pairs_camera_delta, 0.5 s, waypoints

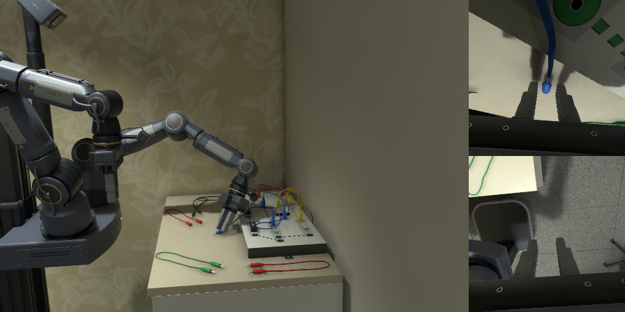R -298 97 1102, 4 98 20, 8 19 -98, 25. L -42 247 1549, -40 91 -13, 59 14 -80, 25. Base. Camera 1371, -3 -98 -20

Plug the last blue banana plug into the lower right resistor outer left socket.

R: position x=+0 y=+0 z=+0 rotation rx=+0.2 ry=+0.1 rz=-0.5 | L: position x=+1 y=+0 z=-1 grip=-25 | base forward=+0 left=+0 turn_left=+0.0
